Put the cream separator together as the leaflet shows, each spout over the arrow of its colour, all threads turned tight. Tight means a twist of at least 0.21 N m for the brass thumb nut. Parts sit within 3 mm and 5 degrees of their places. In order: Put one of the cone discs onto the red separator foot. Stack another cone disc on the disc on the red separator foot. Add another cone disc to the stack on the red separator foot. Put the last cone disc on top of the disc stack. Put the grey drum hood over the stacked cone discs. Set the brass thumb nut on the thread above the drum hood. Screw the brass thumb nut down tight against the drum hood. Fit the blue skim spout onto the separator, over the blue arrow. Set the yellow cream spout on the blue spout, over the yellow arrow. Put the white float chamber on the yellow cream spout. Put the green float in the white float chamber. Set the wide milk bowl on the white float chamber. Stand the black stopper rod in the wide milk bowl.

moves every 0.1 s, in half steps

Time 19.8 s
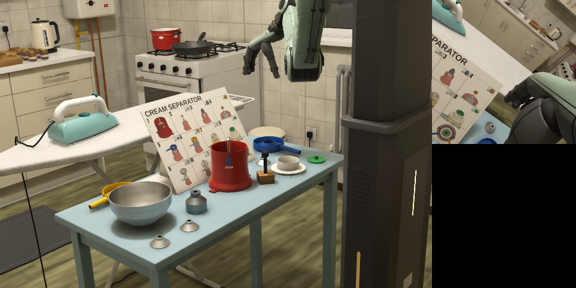C519 R536600734500600500427500568115t519487648i527625649m505626650r484626645e560576638

hold
E506491
E520472
E533455
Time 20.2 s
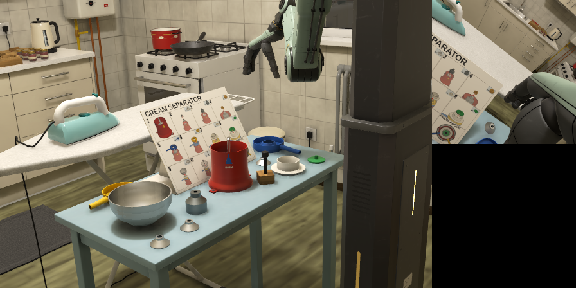C519 R536600734500600500427500568115t519487648i527625649m505626650r484626645e560576638

E535453
E524468
hold
hold
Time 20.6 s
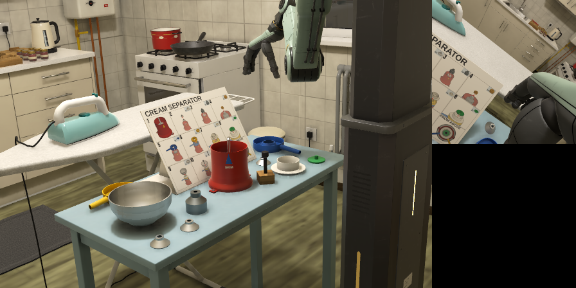C519 R536600734500600500427500568115t519487648i527625649m505626650r484626645e560576638

hold
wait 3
B500500499
B500500491
B500500479
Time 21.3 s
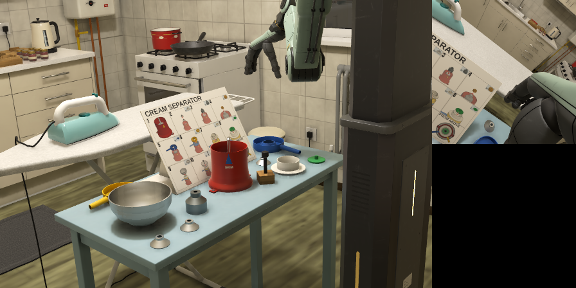C519 R539600735500600500428500569115t519487648i527625649m505626650r484626645e560576638

R503500500 B500500467
B500500457
R504500501 B500500449
B500500444
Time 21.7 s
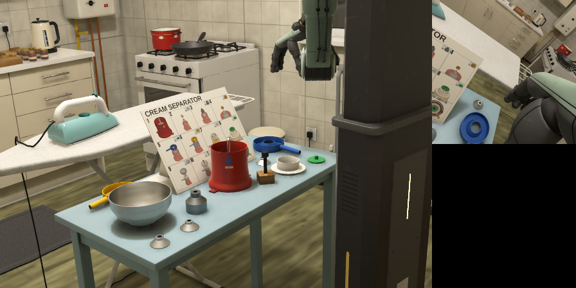C519 R564600738500600500438500579115t519487648i527625649m505626650r484626645e571576639

B500500442
B500500443
B500500447
B500500454
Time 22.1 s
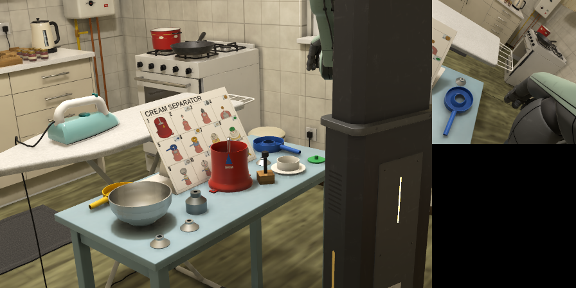C519 R595600737500600500453500588115t519487648i527625649m505626650r484626645e585576639

B500500462
B500500473
B500500486
R494500500 B501500493
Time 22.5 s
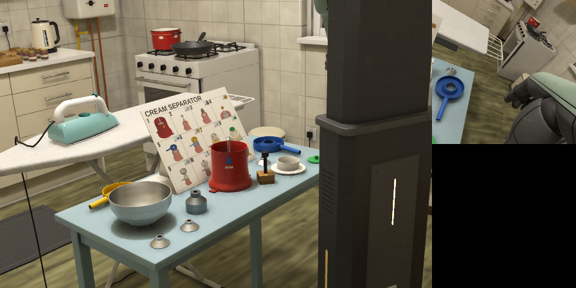C519 R608600735500600500459500591115t519487648i527625649m505626650r484626645e592576637

B505500486
B511500471
R504502501 B515499458
B516499452
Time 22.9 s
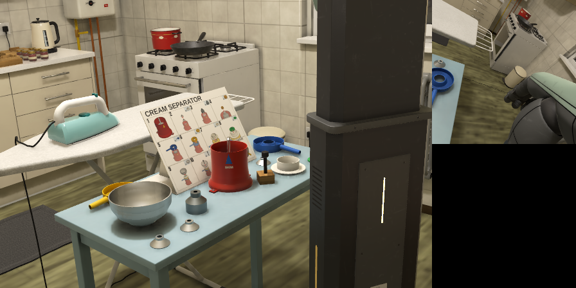C519 R623600735500600500469500595115t519487648i527625649m505626650r484626645e596577639

R504500501 B516499454
B514499462
R498498498 B509500475
B503500490
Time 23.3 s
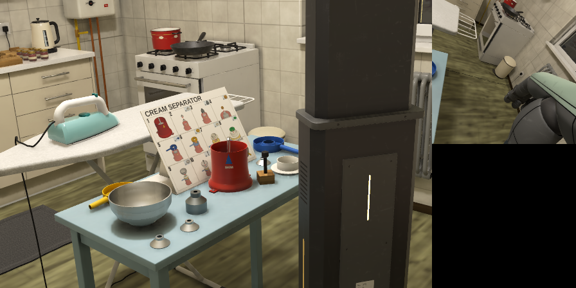C519 R639600734500600500478500598115t519487648i527625649m505626650r484626645e603576641

R496498499
hold
hold
hold
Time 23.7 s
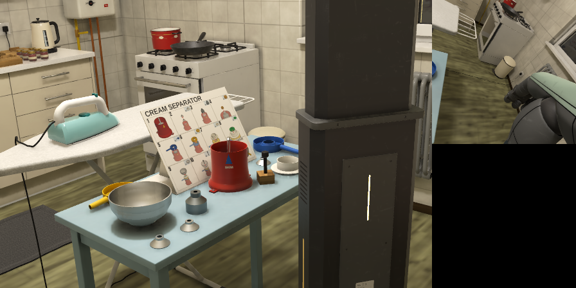C519 R638600734500600500478500598115t519487648i527625649m505626650r484626645e603576641

hold
E507500
E525500
E545500
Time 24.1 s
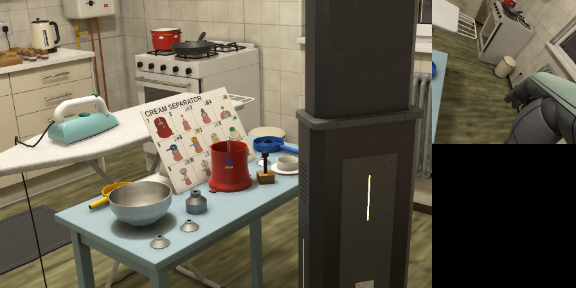C519 R638600734500600500478500598115t519487648i527625649m505626650r484626645e603576641

E550500
E537500
hold
hold
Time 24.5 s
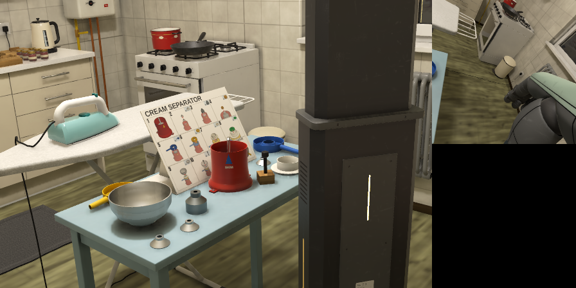C519 R638600734500600500478500598115t519487648i527625649m505626650r484626645e603576641

hold
hold
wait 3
Ri499500500m500492500r500498500
Ri496500500m500469494r500477500
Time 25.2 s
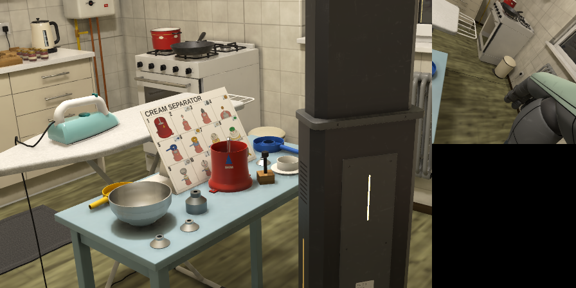C519 R638600734500600500478500598115t519487648i527625649m505620650r484624646e603576641

Ri494500499m501441472r501439484
Ri494500499m502440447r502428448
Rm502464454r502453438
Rr502486455
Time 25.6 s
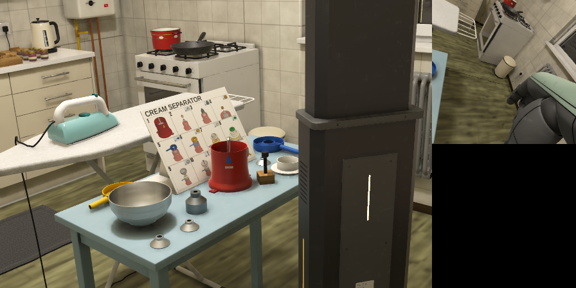C519 R638600734500600500478500598083t520487647i520625648m507554598r486548589e603576641

Rm501497492r501499486
Rm501499493r501500495
Rr500500498
Rm500500497
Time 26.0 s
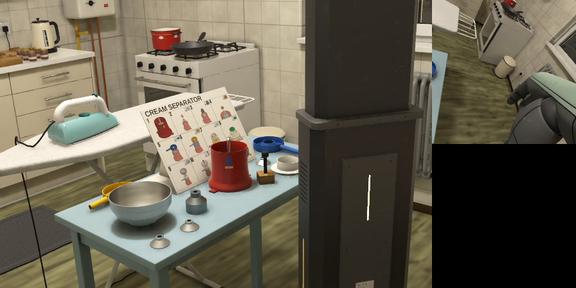C519 R638600734500600500478500598083t520487647i520625648m508552590r487548580e603576641

hold
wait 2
R482500506t500502501i500492502
R463502515t500505501i500488502
R440506525499498502500t500508501i500487501
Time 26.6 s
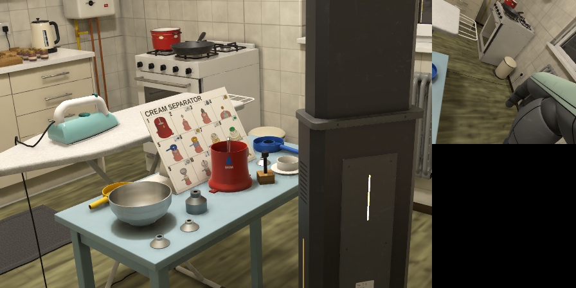C519 R633600736500600500478500598075t520490648i520615650m508552590r487548580e601577642

R421506534498496504500t500510501i500489500
R410506539t500510501i500490500
R406506539500496504500i500490500
R404506538500496504500t500504498i500489500
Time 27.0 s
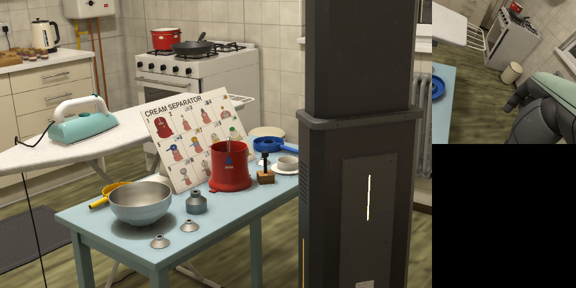C519 R615602743497600499475500597057t520502651i520603650m508552590r487548580e593578645

R406506539500496504500t500503498i500489500
R406506539500494506500t500506499i500489500
R406506539500494506500t500509500i500489500
R405506541500496506500t500510500i500495500
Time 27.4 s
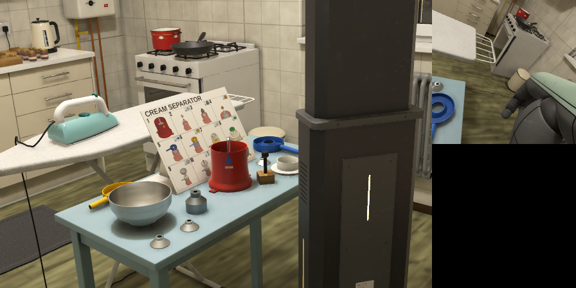C519 R591603753493600498471500596041t520509649i520587650m508552589r487548580e585577650

R406508539500494506500t500511500i500496500
R406508539500494506500t500511500
R406506539499494508500t500511500
R406506539500494506500t499500500
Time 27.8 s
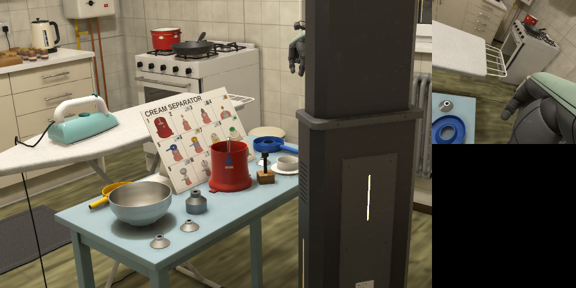C519 R569605762488599495467500594027t520523649i520585650m508552589r487548580e578574656

R406508539498496506500t500506499i500490498m500500499r500500498
R406506539498496506500t500501500i499499500m500500501r500500499
R406506539500496504500t500505500m500500501
R406506539500496504500t500503500i500500501m500500501
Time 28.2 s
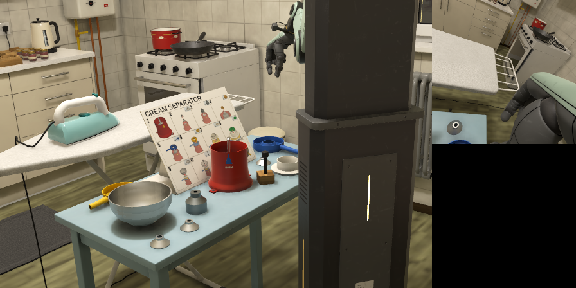C519 R548607771485599493464501593023t519525649i520584650m508552590r487548579e569568663

R405506541500496504500t501511498i502490498m500500497r500500498
R408506540500496504500t500502500i500501500m500500499r500500501
R414506536
R429504529503500503500m500500502
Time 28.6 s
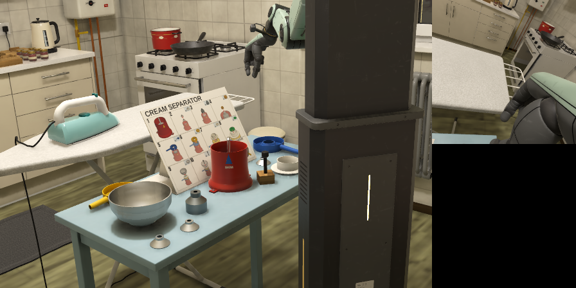C519 R530608778483598491461501592019t520529648i520582650m508552589r487548579e560558671

R450502521503500503500m500500501
R476500512t500499500
hold
hold
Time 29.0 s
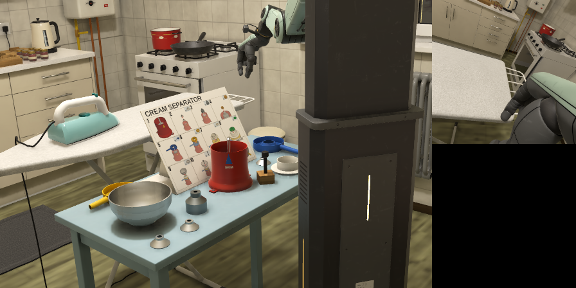C519 R523609781482598492461500592021t520528648i520584650m508552590r487548580e557553674

hold
hold
R500504500
R500514500e501512503
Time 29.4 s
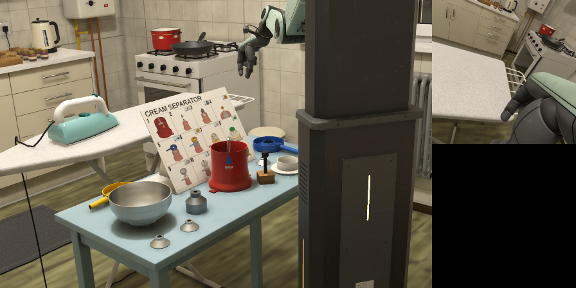C519 R523609781482598493461500592021t519528648i520584650m508552590r487548580e557554674

R500526500e501526503
R500536500e499534502
R500542500e499534502
R500542500e499534502
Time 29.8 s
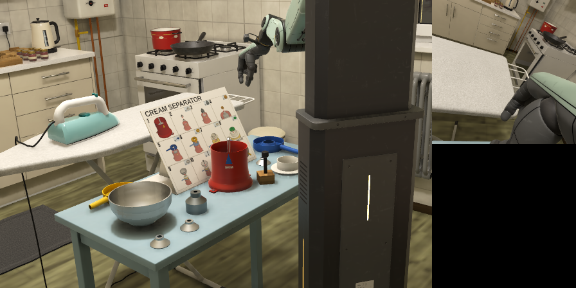C519 R523617781482598493461500592021t519528648i520584650m508552590r487548580e557560674

R500538500e499534502
R500532500500500500500e499534502
R500532500e499536502
R500538500e500538500
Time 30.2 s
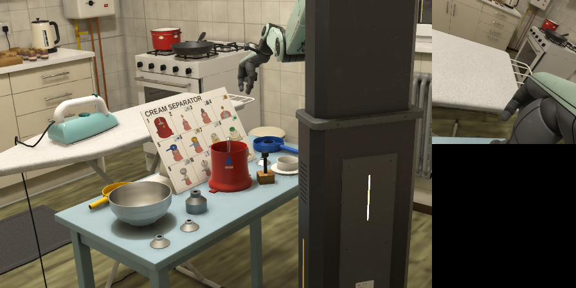C519 R523626781482598492461500592021t519528648i520584650m508552590r487548580e557568674

R500538500e500538500
R500534500e500538500
R500536500e500538500
R500538500e500538500
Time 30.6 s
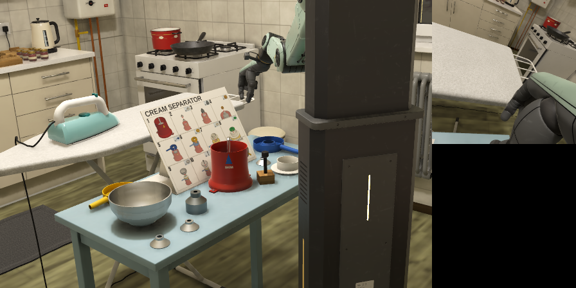C519 R523633781482598492461500592021t519528648i520584650m508552590r487548580e557577674

R500538500e500538500
R500538500e500538500
R500536500e500538500
R500538500e500538500
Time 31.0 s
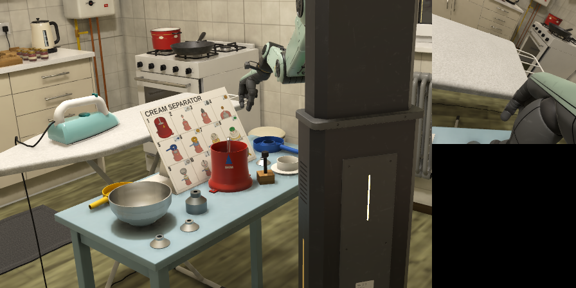C519 R523643781482598492461500592021t519528648i520584650m508552590r487548580e557585674

R500538500e500538500
R500538500e500538500
R500536500e500538500
R500536500e500538500
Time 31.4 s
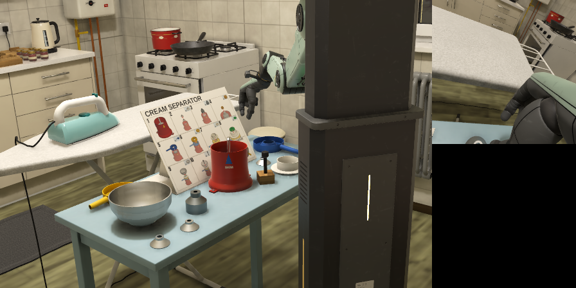C519 R523652781482598492461500592021t519528648i520584650m508552590r487548580e557594674

R501536498e500538500
R501536498e500536500
R500534500e500534500
R500530500e499534502
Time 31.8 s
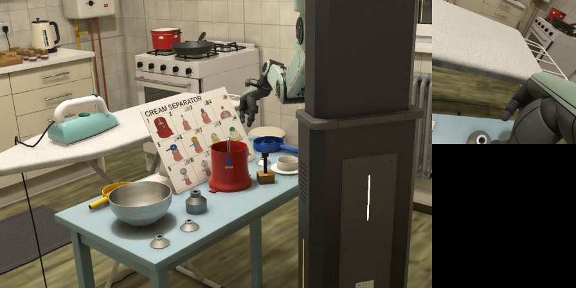C519 R523660781482598492461500592021t519528648i520584650m508552590r487548580e557602674

R500522500e499536502
R500510500e499522502
Re499506502
hold
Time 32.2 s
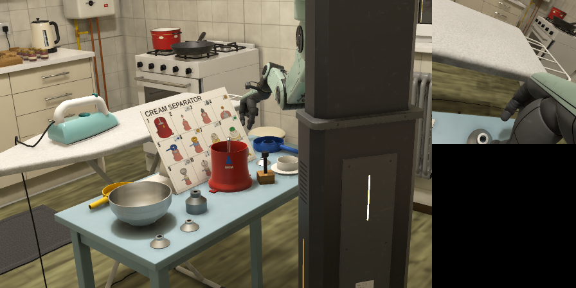C519 R523661781482598492461500592021t519528648i520584650m508552590r487548580e557607674

hold
hold
R491514496
R484528491
R482548490
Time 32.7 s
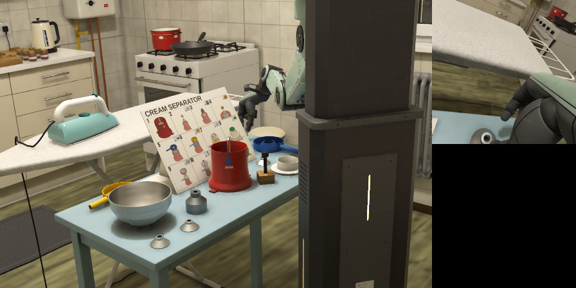C519 R521664780482598492461500592021t519528648i520584650m508552590r487548580e556608673

R485560494t500501500i500498500
R493558495t500502500
R499544497t500506499i500494499m500500498r500500498
R500522500t500499500i500499500m500501500r500500499
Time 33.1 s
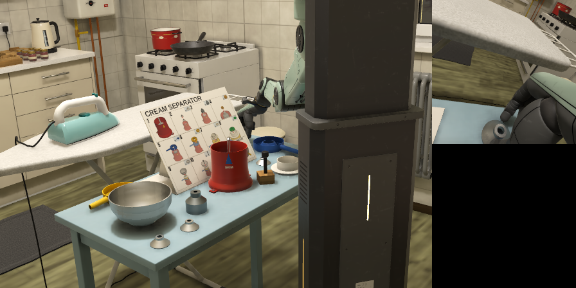C519 R519676779482598492461500592018t520530648i520581650m508552589r487548579e555607673

R500506500t500500501m500500501r500500501
Rt500499501r500500501
hold
Rt500502500i500498500
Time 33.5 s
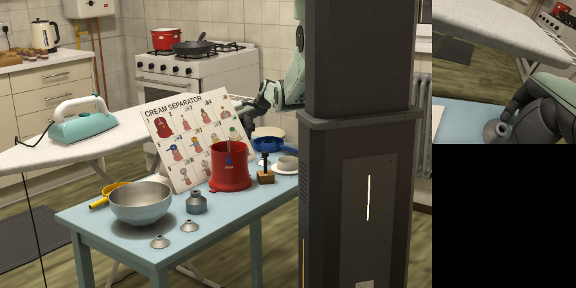C519 R519677779482598492461500592018t519530649i520582650m508552590r487548580e555607673

Rt500505500i500495500
Rt500506500i500495500
Rt500506500i501494500
Rt500502499i500498499
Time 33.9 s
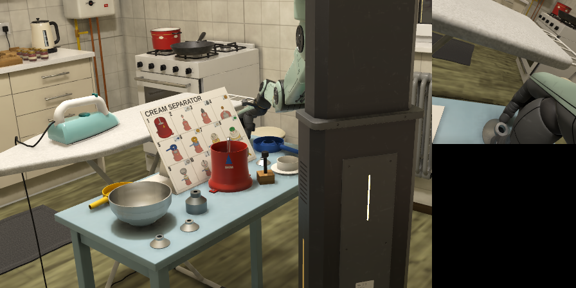C519 R519677779482598493461500592011t520535649i521577651m508552590r487548580e555607673

Rt500504498i501495498m500500498r500500498
Rt500506498i500494498m500499496r500500496
hold
Rm500500496r500500496
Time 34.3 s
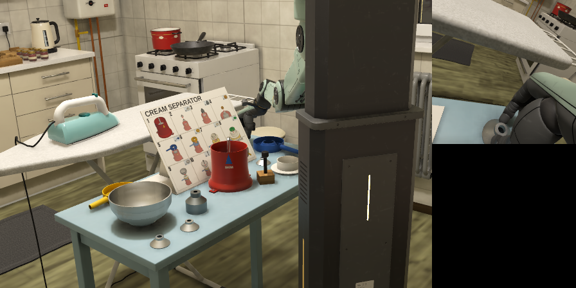C519 R519677779482598493461500592009t520536648i521576650m508551586r487548576e555607673

Ri501496499m500500496r500500497
Rr500501497
R500500500m500500497
R500494500e499492502
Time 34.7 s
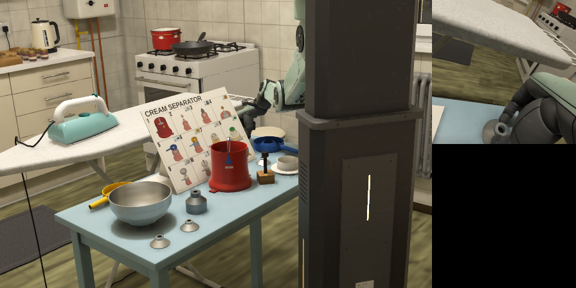C519 R519677779482598493461500592009t520536648i521576650m508552582r487549573e555607673

R500482500t501505499m500501498r500501498e499478502
R500466500t501503500i500497500e499464502
R500454500r500500499e499456502
R500446500e500456500
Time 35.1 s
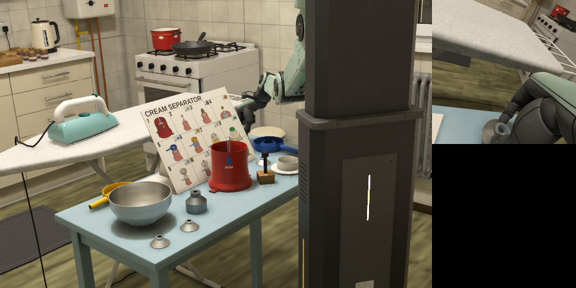C519 R519669779482598492461500592009t520536649i521576650m508553581r487550571e555600673

R500444500t500504499i500495499r500500501e501460498
R500452500e500460500
R500460500e499458502
R500462500e499458502
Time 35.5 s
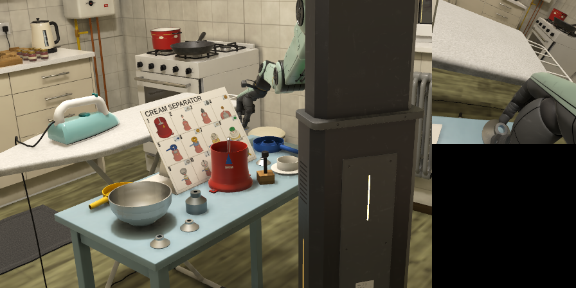C519 R519658779482598492461500592009t520536649i521575650m508553580r486550572e555591673

R500462500e499458502
R500460500e500458500
R500458500e500458500
R500458500e500458500
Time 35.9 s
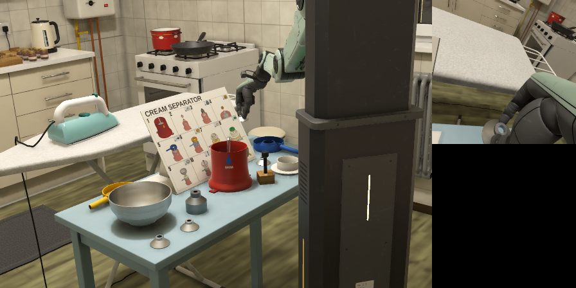C519 R519650779482598492461500592009t520536649i521575650m508553580r486550572e555582673

R501458498e500458500
R500464500e499454502
R500478500e500460504
hold
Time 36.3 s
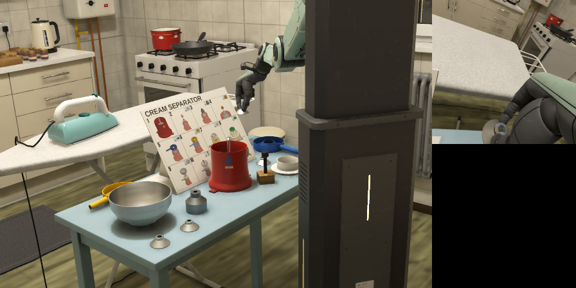C519 R519642779482598492461500592009t520536649i521575650m508553580r486550572e555572674

hold
hold
R500496500
hold
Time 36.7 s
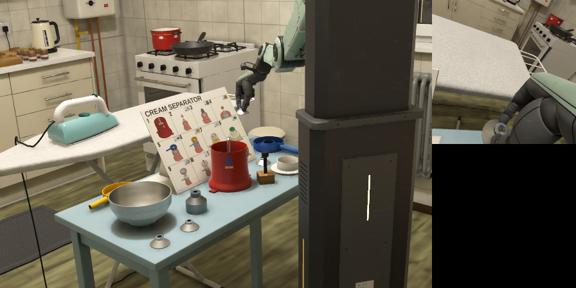C519 R519643779482598492461500592009t520536649i521575650m508553580r486550572e555572673

R501498498
R506496485
R514490471
R519488458t500505499i501495499
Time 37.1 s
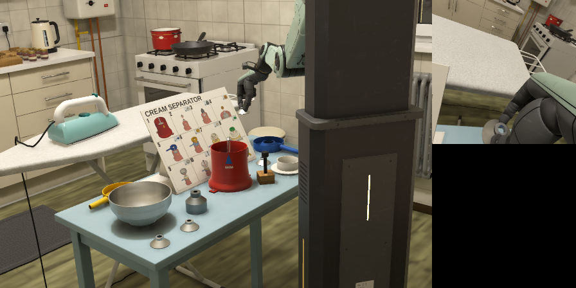C519 R521641775482598493461500592009t520536649i521575650m508553580r486550572e556579669

R523484451500498500500t500506498i501494498r500500499
R521484448t500508498i501492498m500501498r500501498
R520482441497498501500t500509498i501491498m500501497r500501497
R518480432497496501500t500510498i501491498
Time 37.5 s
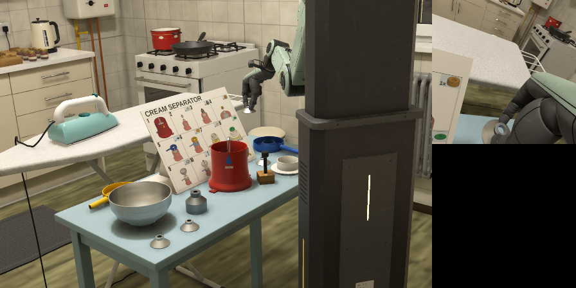C519 R526637763482598493460499592008t520537648i521575650m508554578r486551569e559592657

R516478424498496499500i502490497m500500498r500501498
R511474416498496499500m500500498
R505472409497494501500t501510497
R495474407497492501500
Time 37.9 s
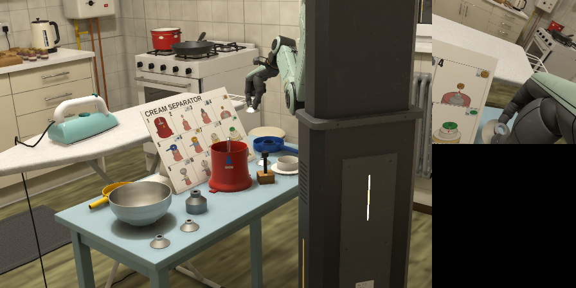C519 R528631744482598493457499590008t520537649i521575650m508554576r486552568e561603643

R485476405498492499500
R475480403496490498500
R469482403496488500500
R464486405497488501500
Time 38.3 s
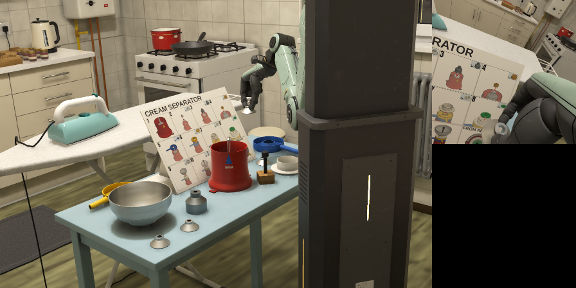C519 R522627722483598491451499587008t520537648i521575650m508554576r486552568e560610629

R458492407497488501500
R456498408497488501500
R453502409497488501500
R454508407498488499500
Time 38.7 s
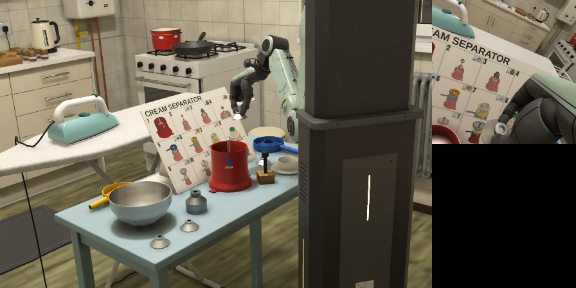C519 R514626704483598490445499583008t520537648i521575650m508554576r486552568e559615615

R458514409498490499500
R461520410497492501500
R468522415497494501500
R478518432497494501500
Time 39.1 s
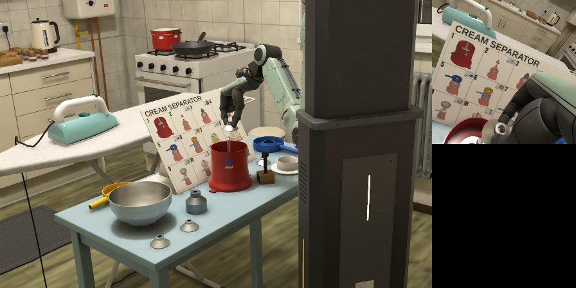C519 R506630684485598489440500580008t520537648i521575650m508554576r486552568e561618599

R487514453
R494508478
R498504495t501507499i500494499
Rt502504499i500496499m500500501r500499501
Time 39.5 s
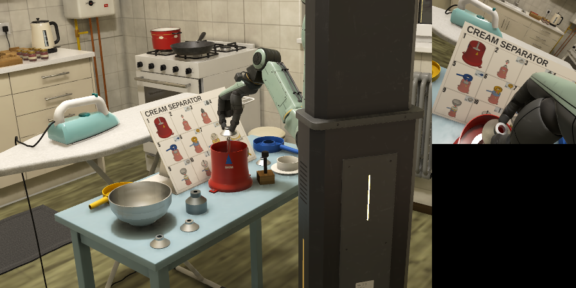C519 R504632678484598488438500579008t520537649i521575650m508554576r486552568e563618594

R500500500m500500503r500499502
R500502500t501504499r500499503
R500512500t500504499m500500503r500499502
R501522503
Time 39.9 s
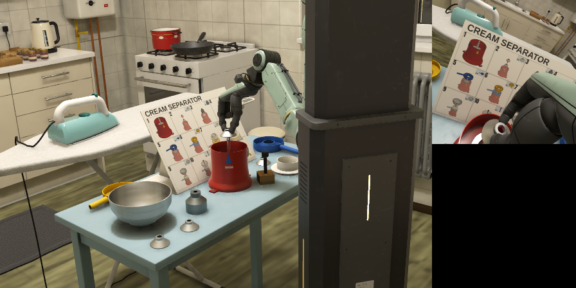C519 R504634678484598487438500579009t521536649i521575650m509553579r486550571e563618593

R501526503
R500528500
R500536500
R500546500
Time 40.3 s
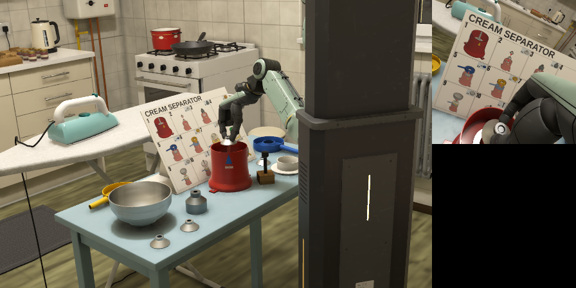C519 R504641678484598487438500579009t521536649i521575650m509553580r486550571e564619591

R500552500
R500550500t499505499r500500501
R501540498t499506499i501494499r500501500
R501528498t499505499m500500499r500500499
